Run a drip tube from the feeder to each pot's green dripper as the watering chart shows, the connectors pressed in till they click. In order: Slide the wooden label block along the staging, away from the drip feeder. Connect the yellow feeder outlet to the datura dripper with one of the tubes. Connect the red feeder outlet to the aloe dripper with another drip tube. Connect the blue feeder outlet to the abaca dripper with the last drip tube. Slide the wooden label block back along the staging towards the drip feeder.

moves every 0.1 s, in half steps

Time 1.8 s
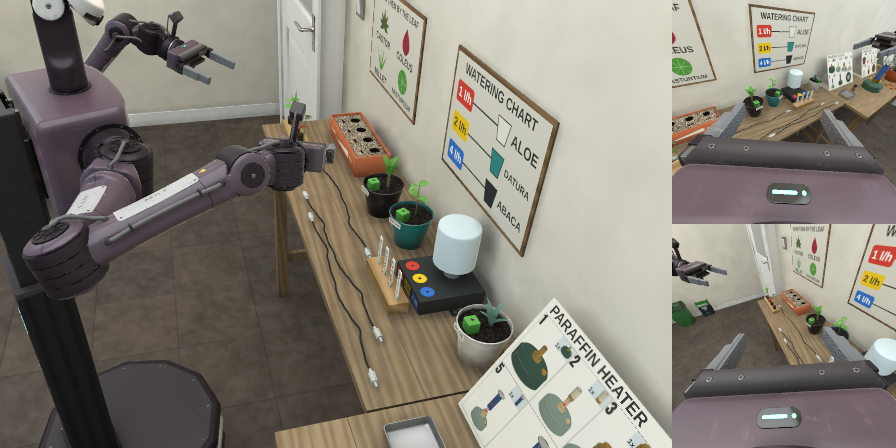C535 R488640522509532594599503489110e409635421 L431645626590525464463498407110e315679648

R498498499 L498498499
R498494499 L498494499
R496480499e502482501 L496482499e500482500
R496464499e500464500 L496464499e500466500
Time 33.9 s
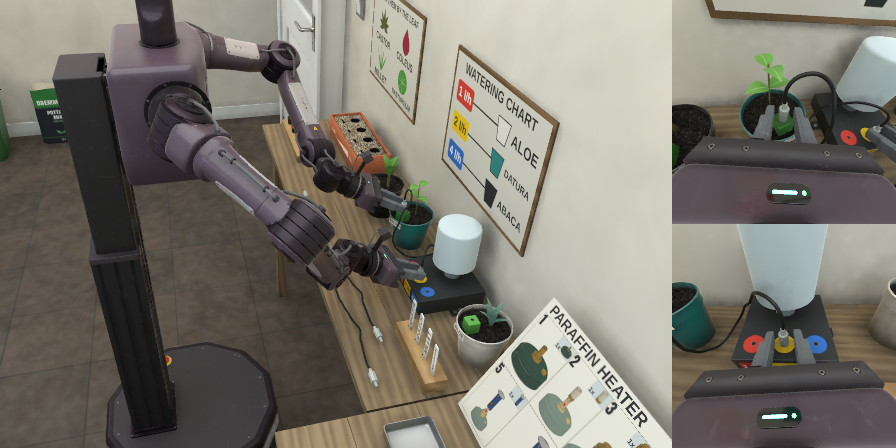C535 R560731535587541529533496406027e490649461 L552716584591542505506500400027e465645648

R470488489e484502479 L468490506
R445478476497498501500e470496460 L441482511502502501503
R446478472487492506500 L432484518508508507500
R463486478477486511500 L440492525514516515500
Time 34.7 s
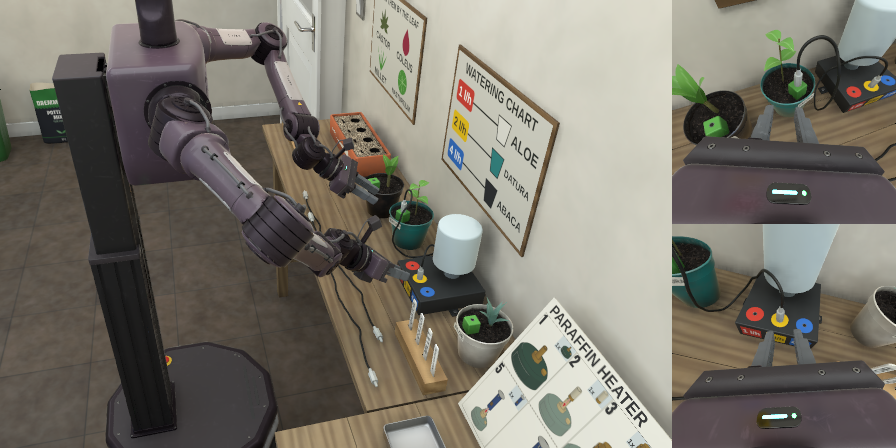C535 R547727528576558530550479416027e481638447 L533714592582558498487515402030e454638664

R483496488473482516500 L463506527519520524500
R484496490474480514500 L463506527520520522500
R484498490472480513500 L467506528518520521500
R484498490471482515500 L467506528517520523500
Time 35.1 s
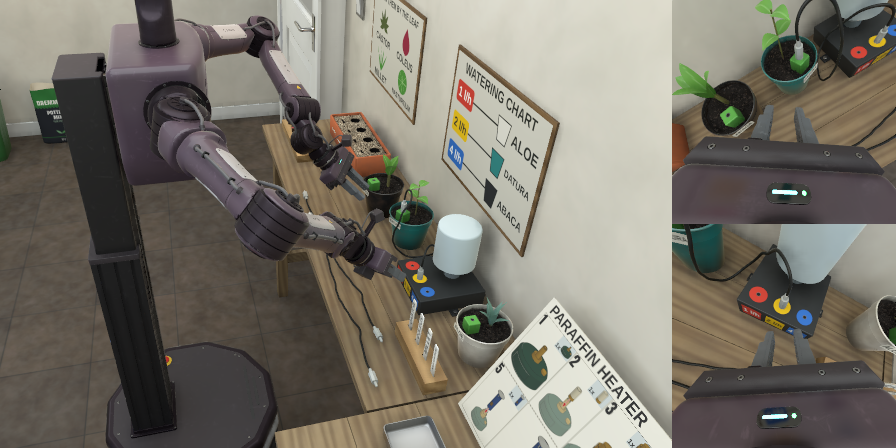C535 R544727526564572527564469430027e479633445 L526716598570571495468525409030e449634669

R487496489471482515500 L466506530517518523500
R487496489471482515500 L465506528517518523500
R485498488471482515500 L465506528519520524500
R484498486472482513500 L465506528519520524500
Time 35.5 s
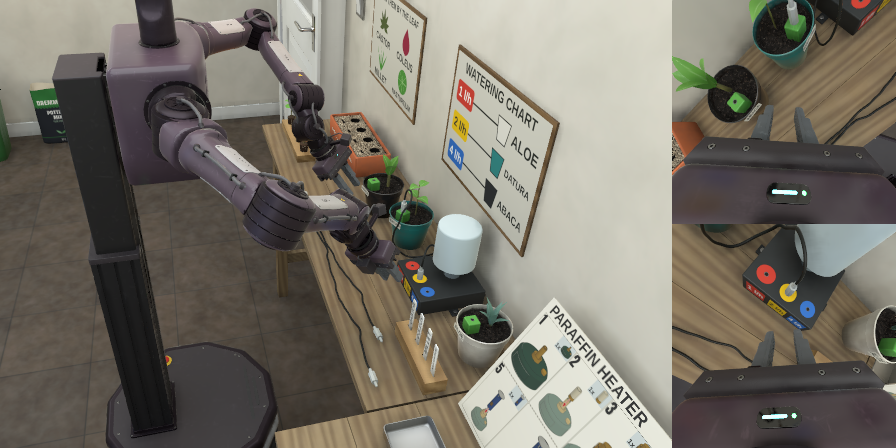C535 R541726523552583518576463447027e483630447 L519717604556583496450530419030e448630671

R485498488472480513500 L465506528517520523500
R485498488471480515500e535482534 L465506528518520521500e510476495
R485498488471482515500 L467506528520520522500
R488498487471482515500 L465506528519520524500
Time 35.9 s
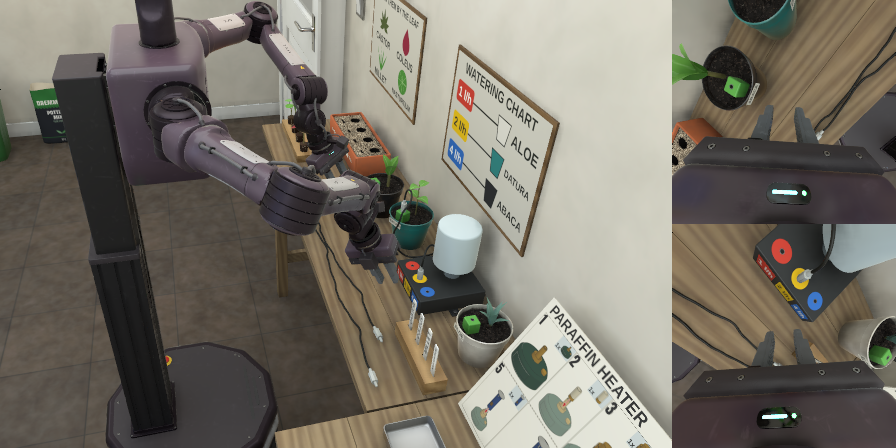C535 R539726520541591506587463467027e489627453 L511719610541591501433531432030e450625670

R485498488471482515500 L465506528517518523500
R485498488472482513500 L465504528518518521500
R485498488472482513500 L465506528518520521500
R486498486472482513500 L465506526517520523500
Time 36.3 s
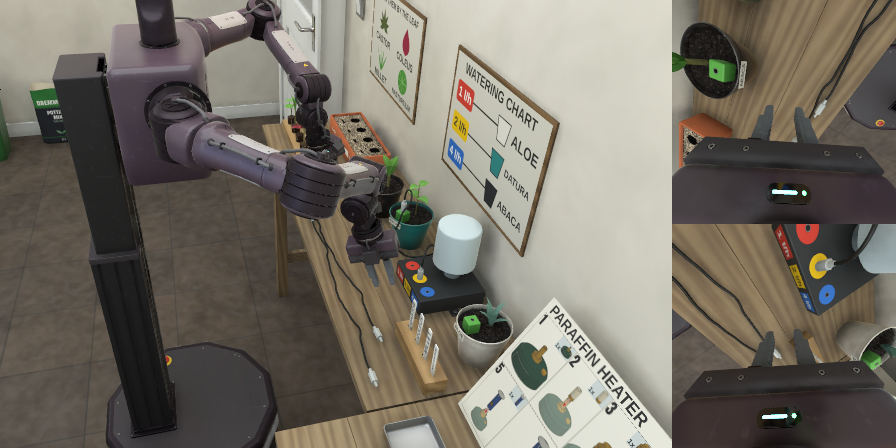C535 R536726518531595491594468488027e495625461 L504720616526596509419527447030e452622668

R486498486471482515500 L465506526519520524500
R488498487471482515500 L465506528520520522500
R488500487472482513500 L467506528518520521500
R486500486474480514500 L467508528517520523500e524484475
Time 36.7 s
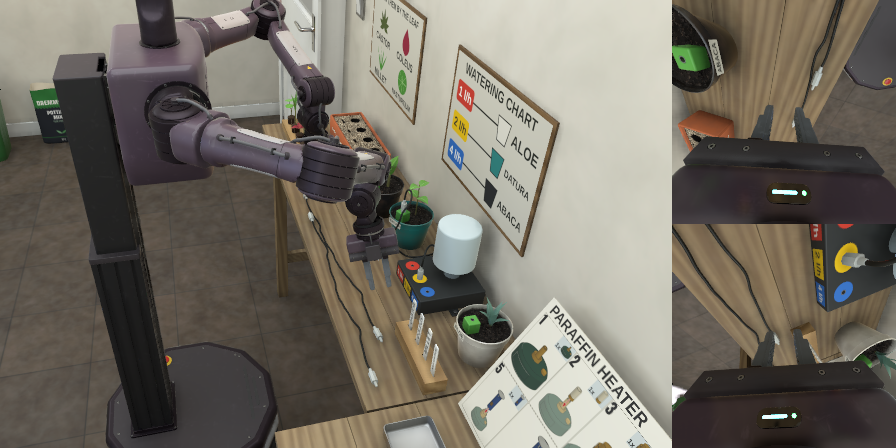C535 R534726515523594475597478507027e501624471 L497722622511597520409518464030e455621665

R485500488474482514500e524490559 L467510527519520524500e532476465
R488502485472482513500e523480572 L467512527520520522500e532486463
R487504483472480513500e520484569 L466516530518520521500
R486508480474482514500e516492563 L467522533516518521500e523502470
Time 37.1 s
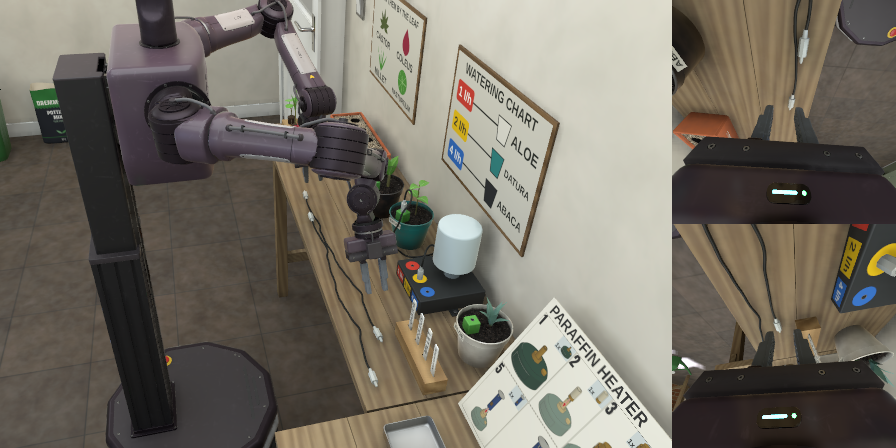C535 R531727511518589459597492525027e505621484 L490725629499594533402505480030e461617658

R489522473481488510500e509506539 L472534530512510515500e519502475
R494532470490494505500 L481538525506504506500e511514487
R497522480496498501500 L491524514e503510497
hold
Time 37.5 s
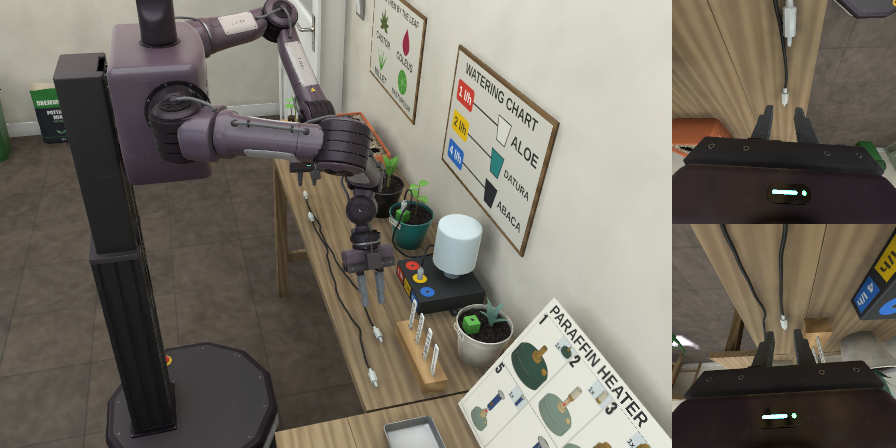C535 R530732506516586451595500531027e506623488 L486732634494592539401499486030e464619655

R498498499
hold
hold
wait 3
L496498499
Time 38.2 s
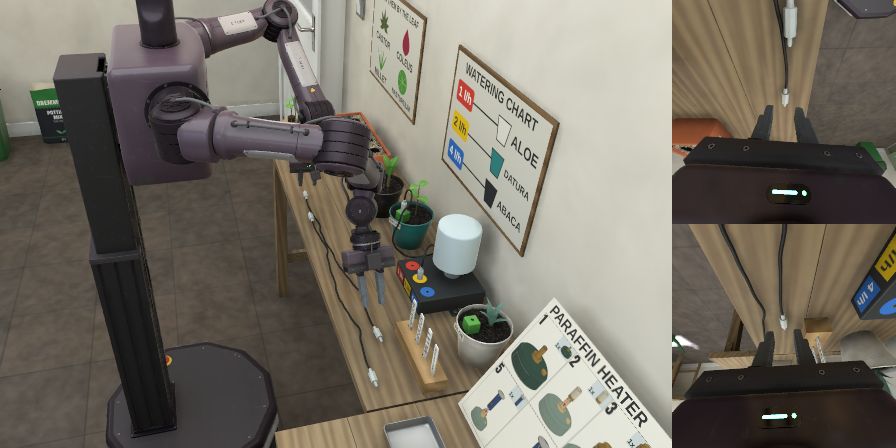C535 R530732506516586451595499531027e506623488 L486732634494592538401500486030e464619655

hold
hold
L498500499
R500510494 L497512503500504500500
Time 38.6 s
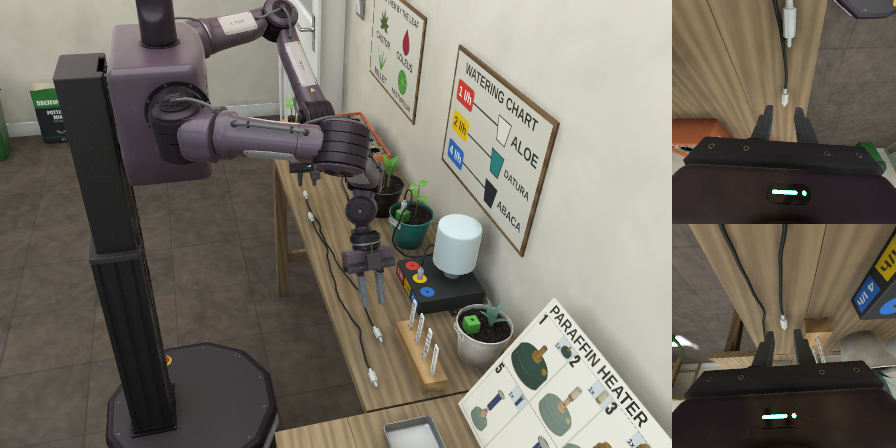C535 R530733506517586451595499531027e506623488 L486732634494592538401500486030e464619655

R504528482 L494532511500512500500
R507542475499498502500 L494546517501516498500
R507546473 L495548520501516498500
R507542475 L496544518500512500500e492538512
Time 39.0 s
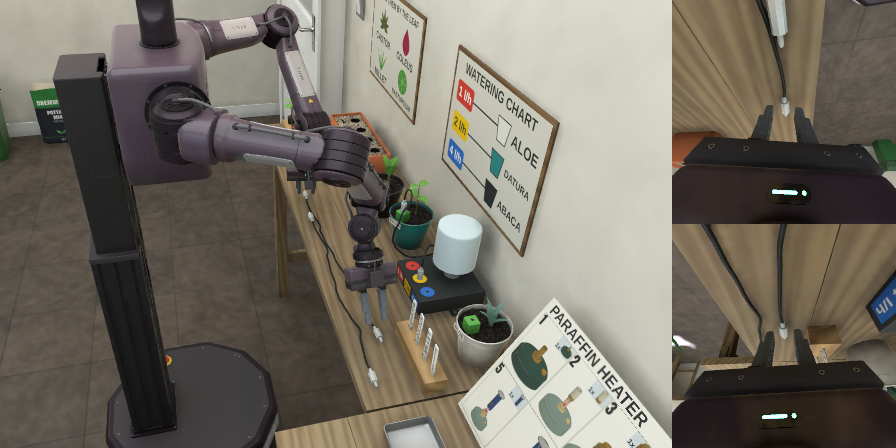C535 R532742500516586451595501532027e506627488 L485742638499592539400500497030e464623655

R505534480 L497536514e484544522
R502520488e498520495 L496522511e486534514
R498508495 L496510505
hold
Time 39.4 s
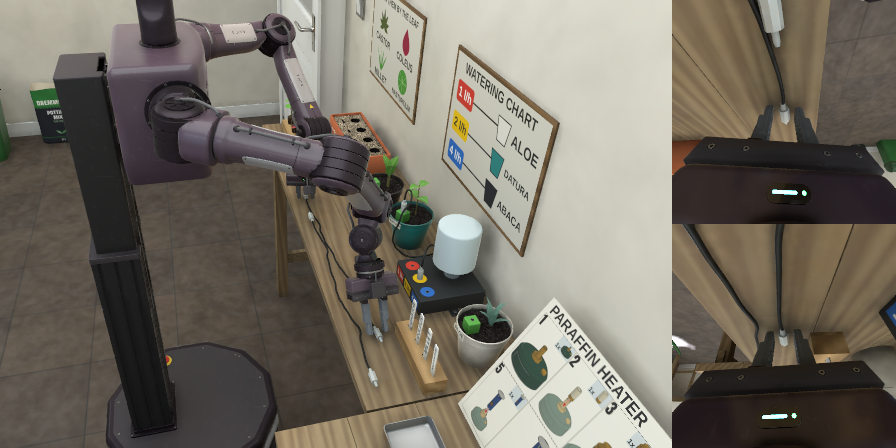C535 R532746498516586451595500532027e505631487 L485747639499592539400500498030e461630658

R498498499
R498498499500500500473 L500498500500500500470
hold
hold
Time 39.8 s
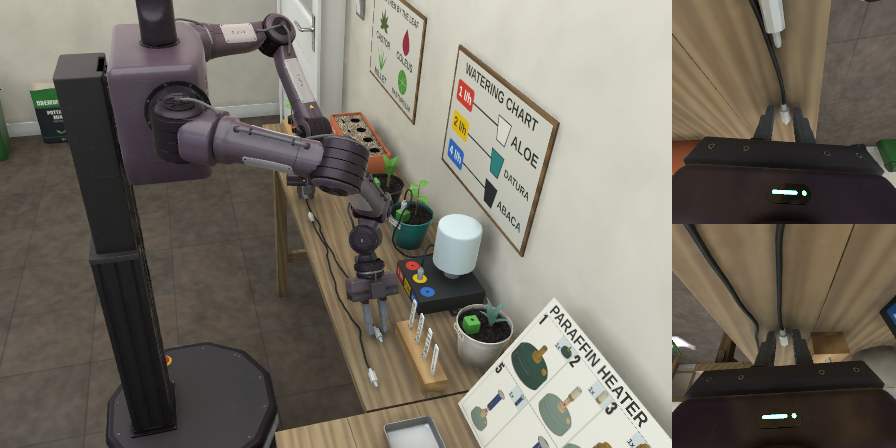C535 R532746498516586451595500532016e505631487 L485747639499592539400500498019e461630658

hold
hold
hold
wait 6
R496464494 L498470493
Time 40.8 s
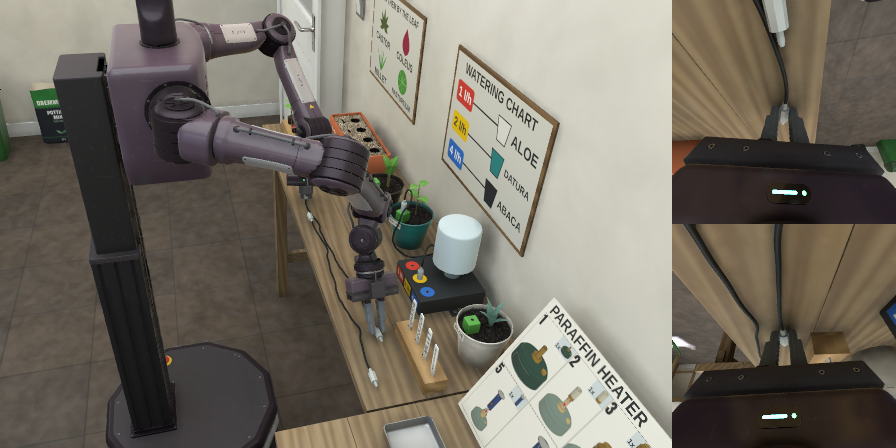C535 R532745498516586451595501532013e505631487 L485746639499592539400499498014e461630658

R494432487503502499500 L502444484499500497500
R494426487513508494500 L504438463492494493500
R495434485520516490500 L510448442485490488500
R500440487526520488500 L513458434479486486500
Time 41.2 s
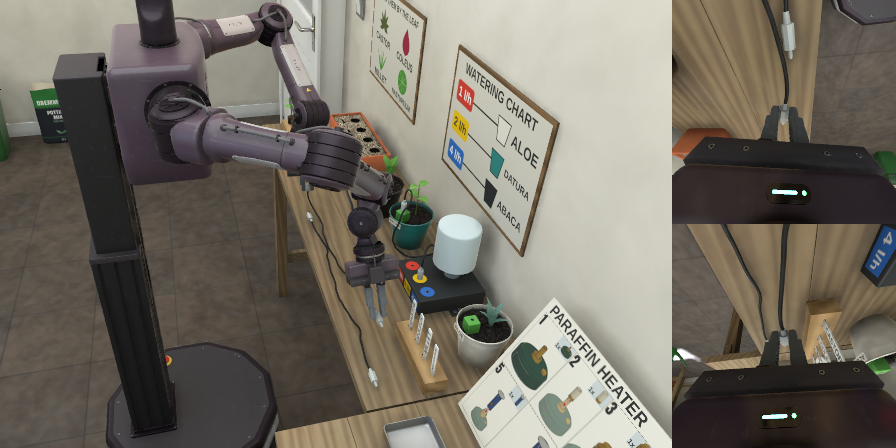C535 R532730495517590460597492524013e501621473 L487734630503595532400506493014e460624660

R503448491526522488500 L513468433476486485500
R505452491526522488500 L515474433474484482500
R510452491528522487500 L515478435474484482500
R510452489528522487500 L513478434474486482500
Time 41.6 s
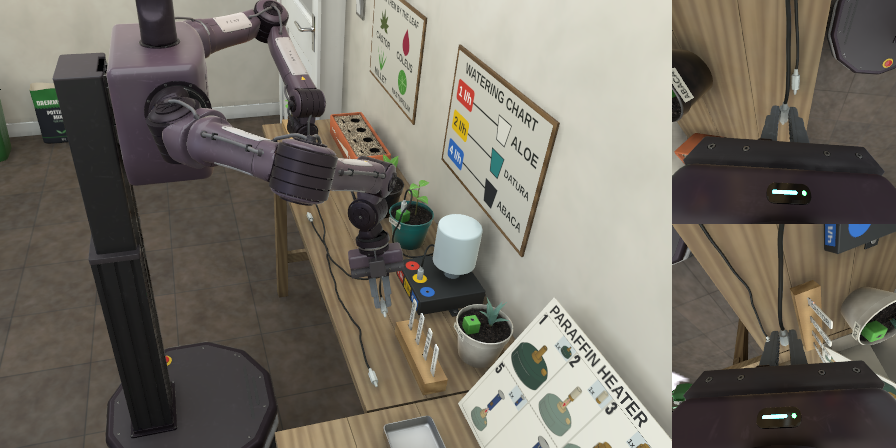C535 R534719493521595476598479504013e491616456 L491728615513598514404516479014e457622663

R510454489526520486500 L511478434474486482500
R516454491526520486500 L513476433474484482500
R519454488526520486500e445520451 L515476433474484482500
R521456488526522486500 L518478436474486482500
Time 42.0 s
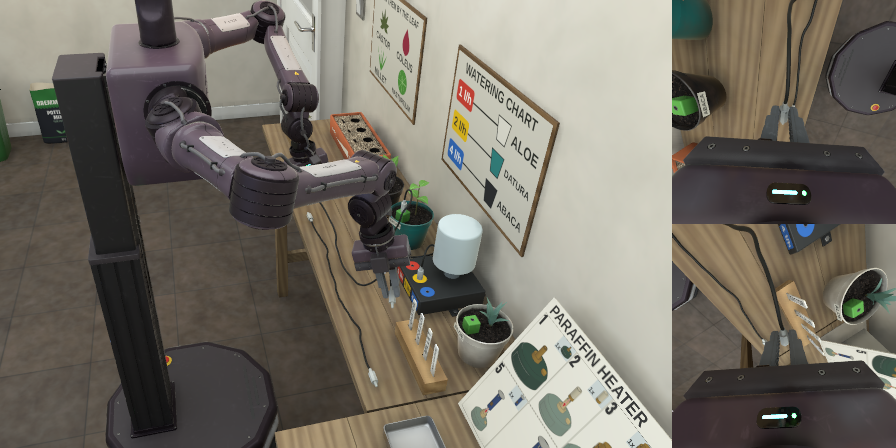C535 R538709490529595491594470484013e477618442 L494723600525597497409522464014e455624665

R522458487527522489500 L522480438474486484500e497506501
R524458487528520487500 L530480440474484482500
R524460487526520486500 L537482443474484482500
R523460489526522486500 L542486447474486482500
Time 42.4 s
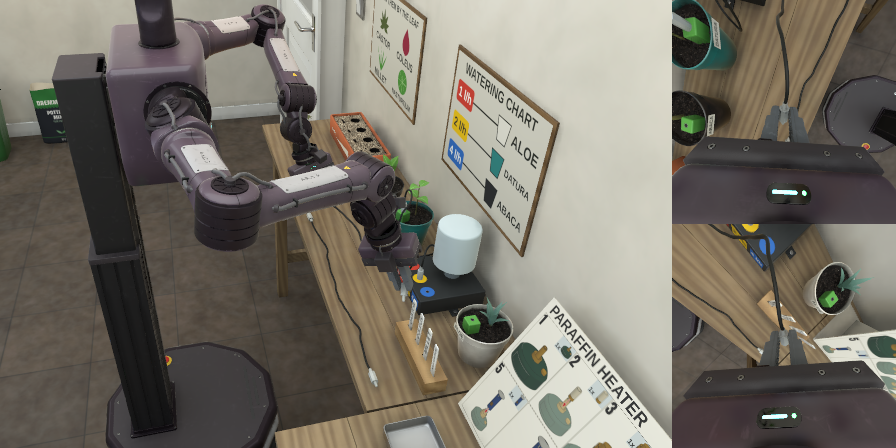C535 R543701487538592506586467462013e465622435 L502719586538591483418525449014e455626665

R525458490526522486500 L549488452474486482500
R526458488526520486500 L555488458474484482500
R526460488528520487500 L558490463474484482500
R529462489528520487500 L558492463475486481500
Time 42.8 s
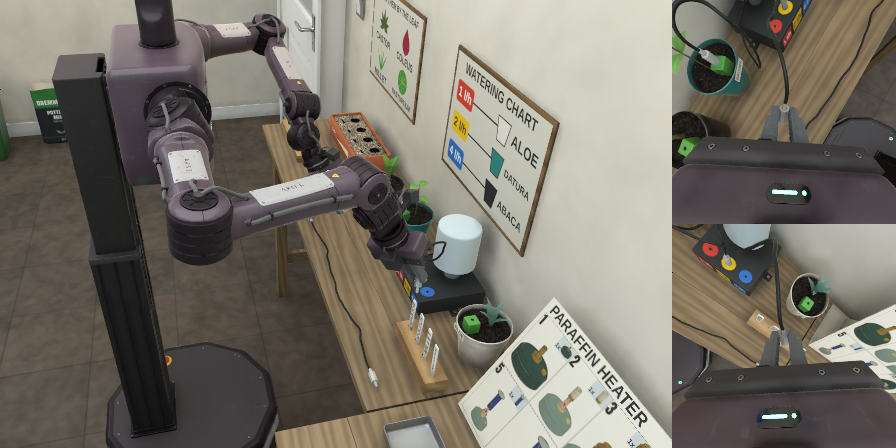C535 R550692484549586517575469442013e455625431 L514717577552581472428523435014e455632665

R532466488526522486500 L559492466475486481500
R538474490526522486500 L561492466474484482500
R541482491526520486500 L561492466474484482500
R543498494526520486500 L561494466475486481500
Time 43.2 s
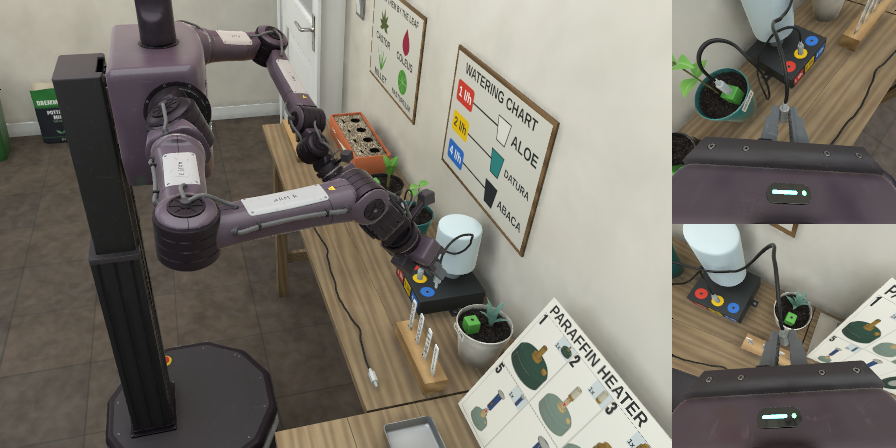C535 R559687481560576525562475425013e451627430 L528716569565567465439519423014e456639662

R541510498528522487500 L561494466475486481500e516530472
R538520501528522487500 L559496466474484482500
R535528504526520486500 L558498463474484482500
R532534505526520486500 L558504463475484481500
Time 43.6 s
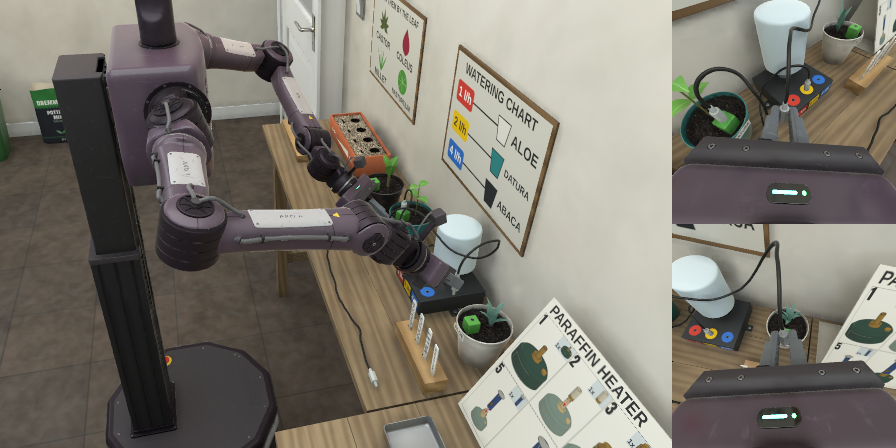C535 R568693481571564529547487412013e452627430 L542715561577551462451510413014e460647655

R530536506526522486500 L556512462477486481500
R531542507524520485500 L555524458478488484500
R535548508522518487500 L551534457481490487500
R537550509513512492500 L541536463490494492500
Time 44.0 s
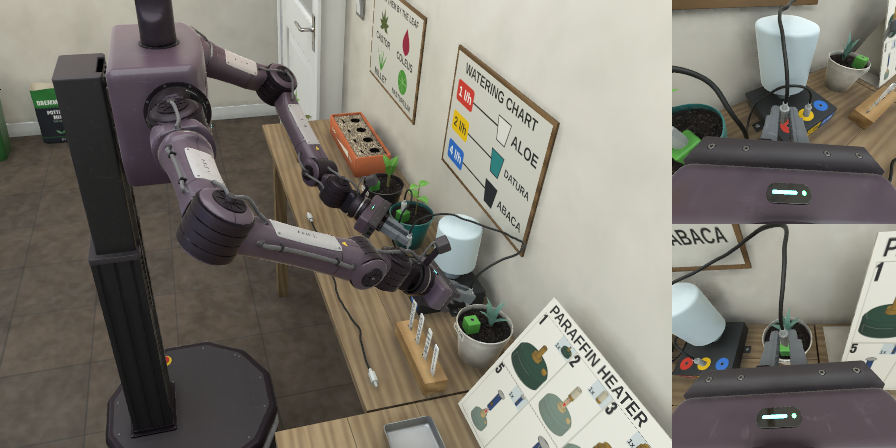C535 R576703482581552528533500406013e460626433 L554721551585537463459501409014e463658641

R533544509 L527532471
R516526508e534512518 L512518485e502512469
Le503504484
R491498501500500500500 L495498502
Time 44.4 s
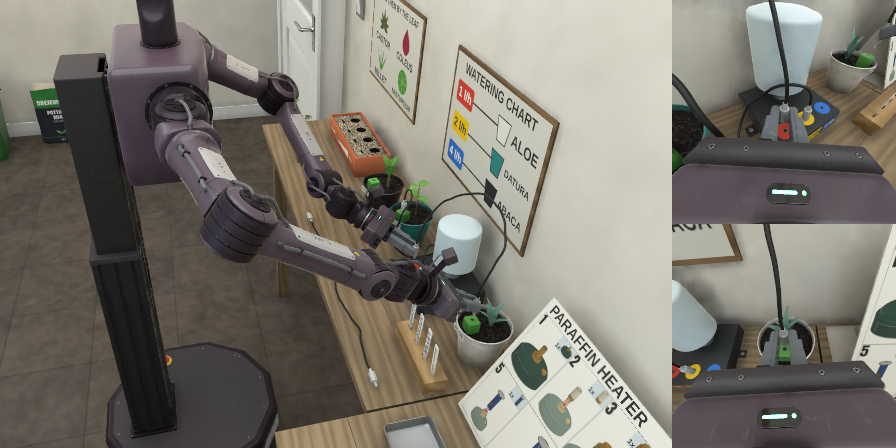C535 R580708483581551528532500405013e467628436 L557725549585536463460501408014e464661634

hold
hold
hold
R501498503
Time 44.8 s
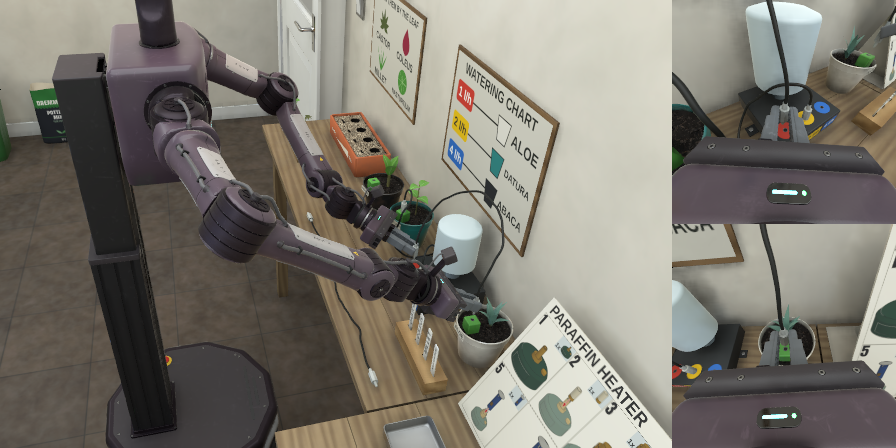C535 R580708483581551528532501405013e467628436 L557725549585536463460501409014e464661633

L497498501
hold
hold
R497498501
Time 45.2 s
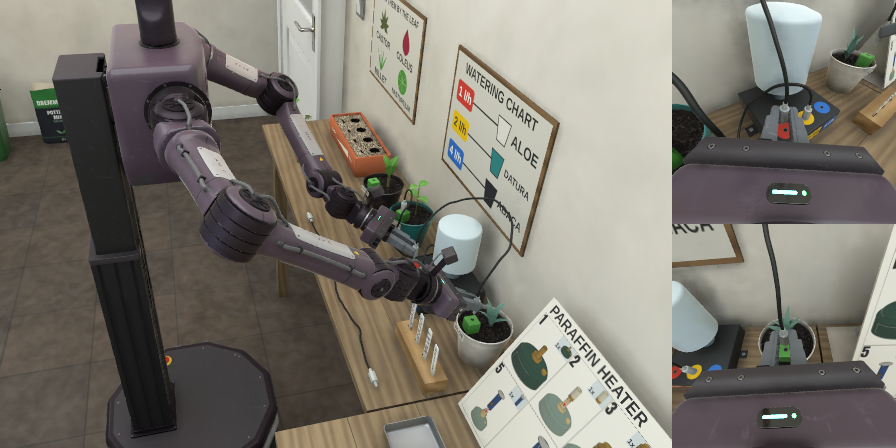C535 R580708483581551528532501405013e468628436 L557725549585536463460501409014e464661633

hold
hold
hold
L497498501
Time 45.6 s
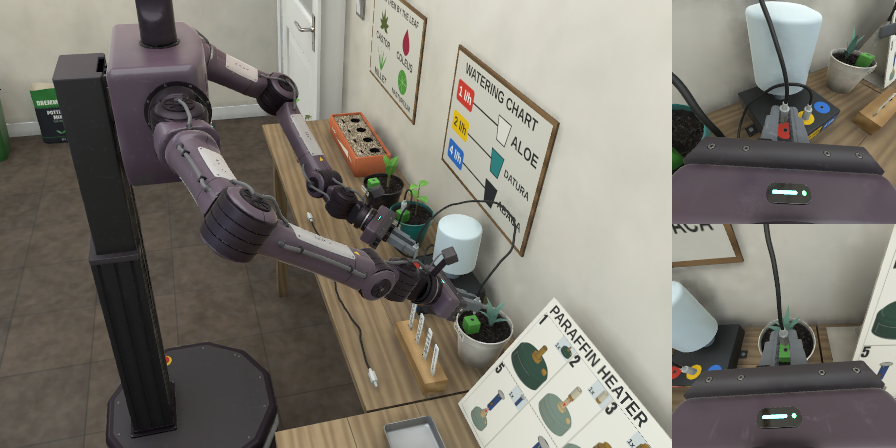C535 R580708484581551528532501405013e468628436 L557725549585536463460501409014e464661633

R497500501 L496502499
R497508503 L494510494498500499500
R497514503 L494514494
R496514501501500498500 L496514499
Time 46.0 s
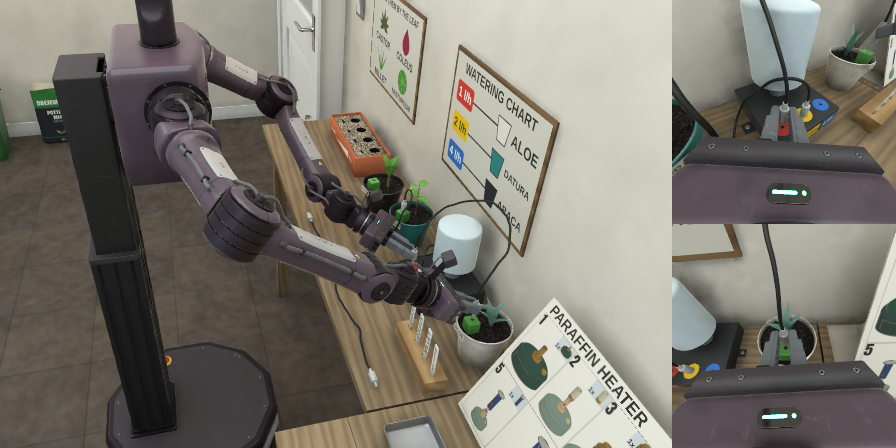C535 R580711484581551528532501405013e469628437 L557728547585536462460501409014e464663632

R497510501 L497512501
R497508503 L496510501
R497508501e505508504 L497508501
R497508501e505510504 L497508501498500499500
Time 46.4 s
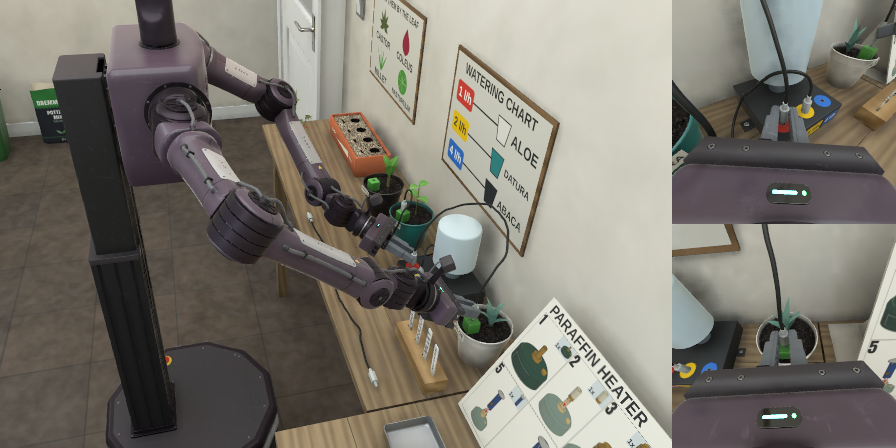C535 R580713484582550528532501405013e470630438 L557730547586536462460500408014e464664630

R497506501 L497508501
R497506501
hold
hold
R496512501497500501500 L497510501502500501500
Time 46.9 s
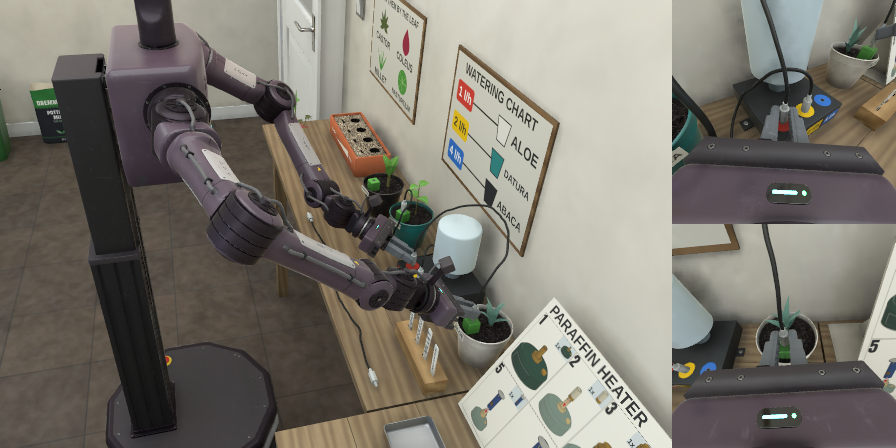C535 R580713484582550528532501405013e470630438 L557731547586535462460500408014e463665630

R496520501497500503500 L495518502
R494524500 L495524502501500503500
R494528500498500506500 L495528502502500505500
R494528500 L495528502
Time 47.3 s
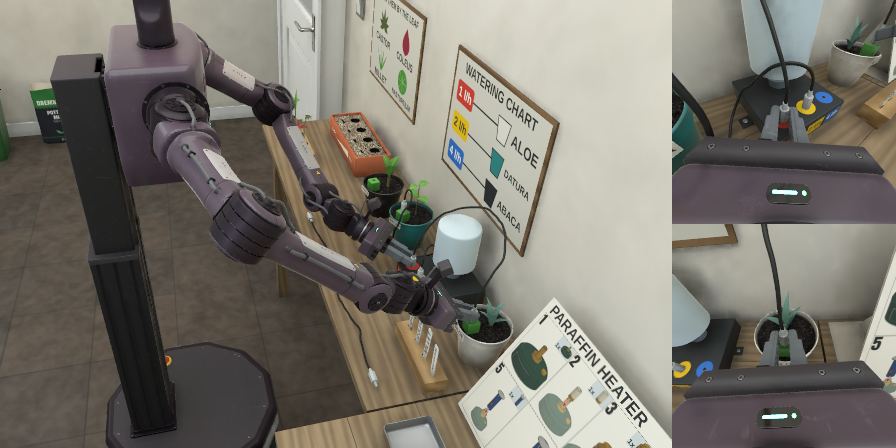C535 R580716484582549528532500405013e472631439 L557733547586534462460500408014e463667628

hold
hold
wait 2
R496510501499498504500 L497510503
R497500501499498504514 L497502501503500503513
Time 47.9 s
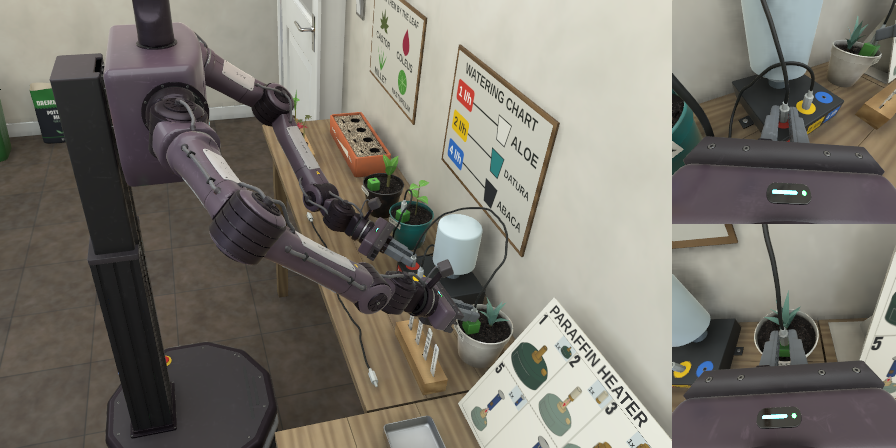C535 R580716484582549528532500405013e472631439 L557733547586534462460500408014e463667628

R497498501 L497500501
R497498501499500502500
hold
L497498501500500500500
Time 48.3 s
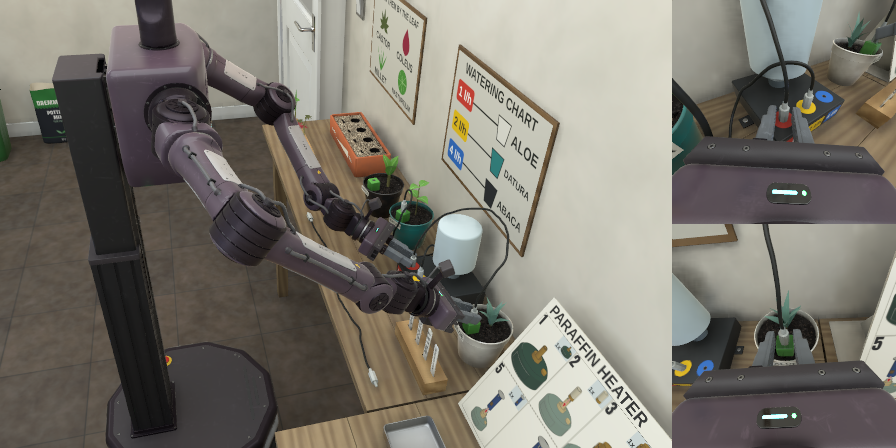C535 R580716484582550528533500405027e471631438 L557733547586535463460501408027e463666629

hold
hold
L497498503
hold
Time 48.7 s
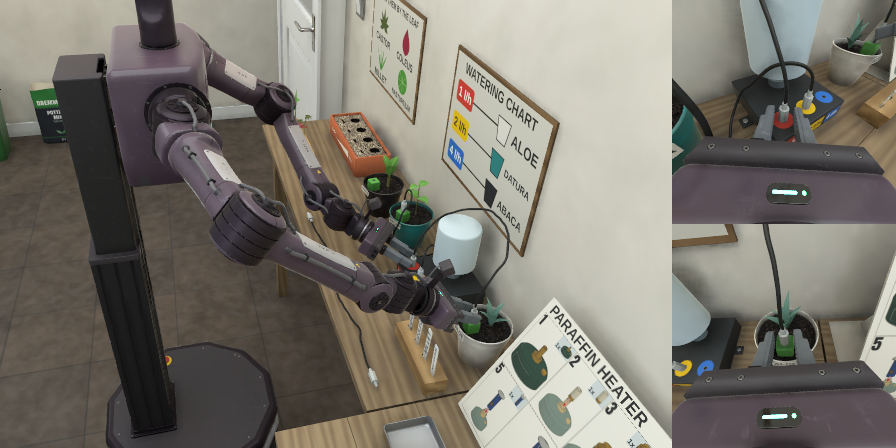C535 R580716484582550528532500405027e471631438 L557733547586535463460501408027e463666629

hold
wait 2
R495498502
L495496502
hold
